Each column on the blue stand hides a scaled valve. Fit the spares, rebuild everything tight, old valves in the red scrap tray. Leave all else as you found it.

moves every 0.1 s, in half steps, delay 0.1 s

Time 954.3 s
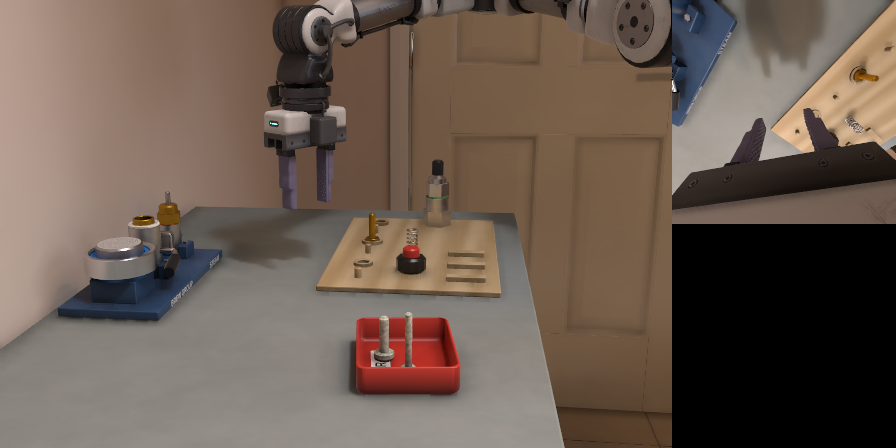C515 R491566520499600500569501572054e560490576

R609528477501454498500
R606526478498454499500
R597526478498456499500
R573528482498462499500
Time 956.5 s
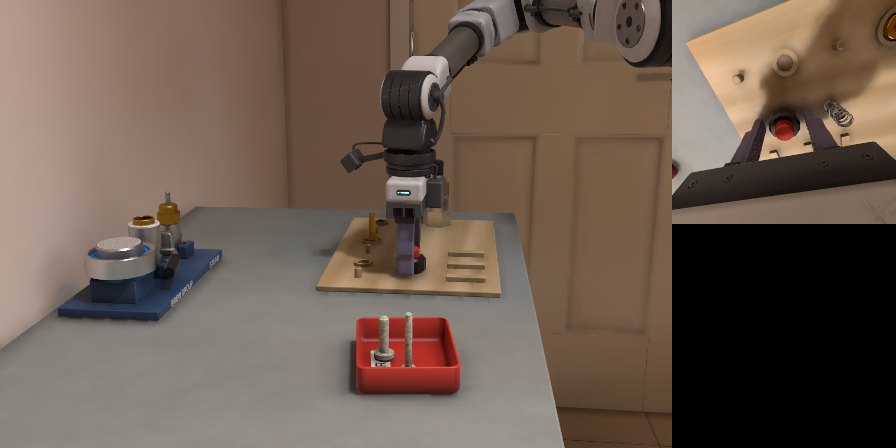C515 R523586513500600500523500597054e573497582

R500500500500500500460
R500500500500500500460
R500500500500500500460
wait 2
R500500500500500500460
R500500500500500500490
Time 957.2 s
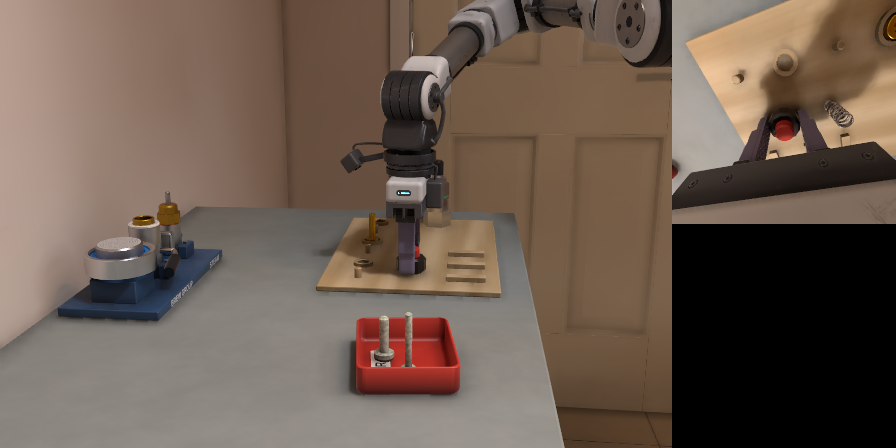C515 R523586513500600500523500597039e573497582

R500500500500500500490
R500498500500500500490
R500484500
R496466503
R474454507
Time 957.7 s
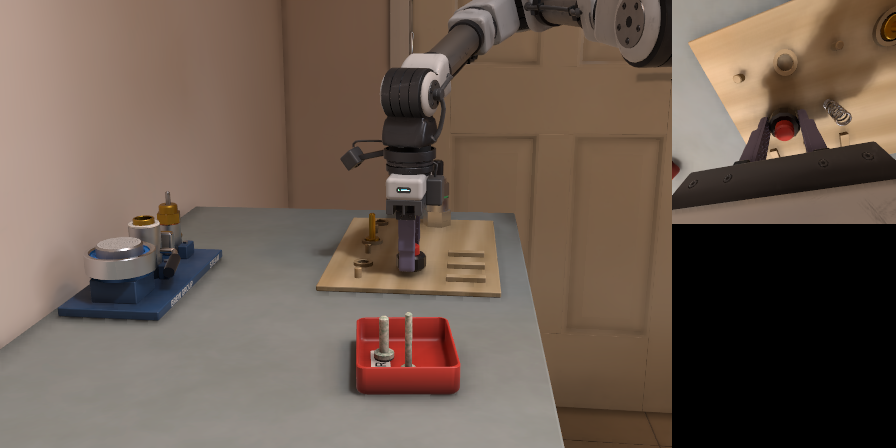C515 R523584513500600500523500597039e573497582

R448452510
R419456516e468488489
R401460521
R391464523
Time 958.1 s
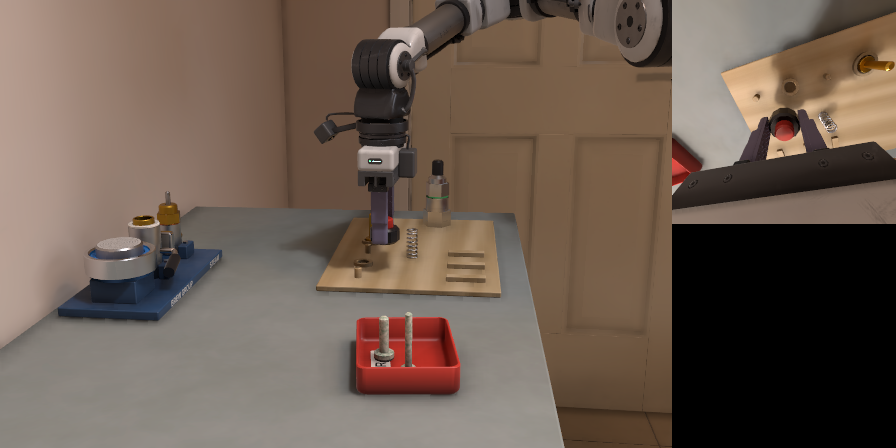C515 R511575515501600500523500597039e571492581

R388464524
R391464523
R391464523
R391466523
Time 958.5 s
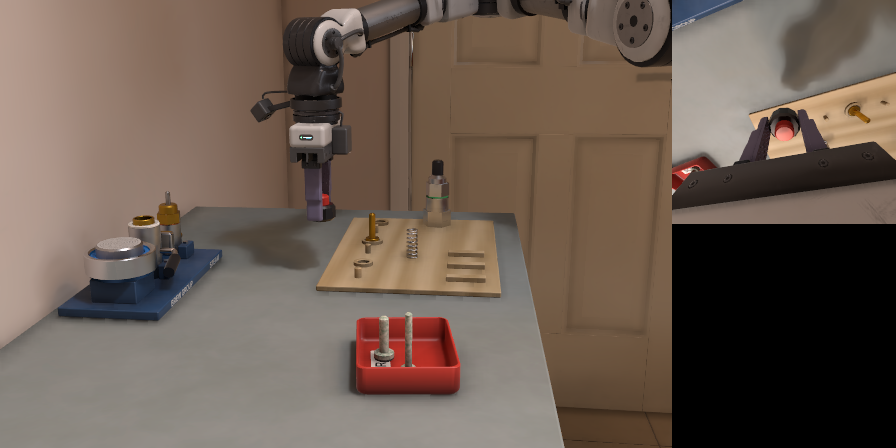C515 R489568520501600500523500597039e560491576

R390464525
R390464525
R390464525501500503500
R391466523
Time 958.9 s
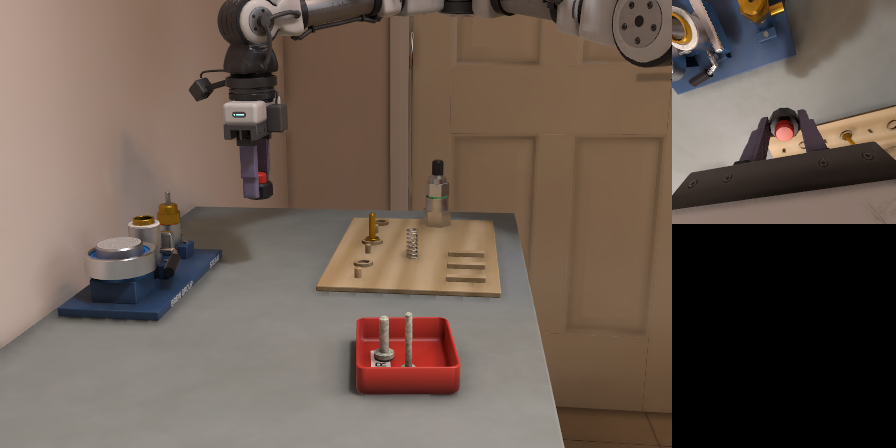C515 R468561524501600500523500597039e548491569

R391466523
R393472524
R398480522
R423498516
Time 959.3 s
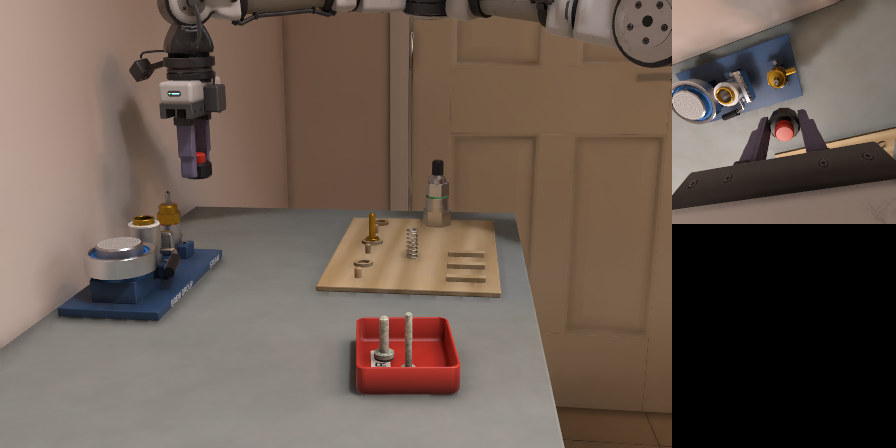C515 R446555529501600500523500597039e534491557

R450512511
R477514507
R492506503499500502500
hold
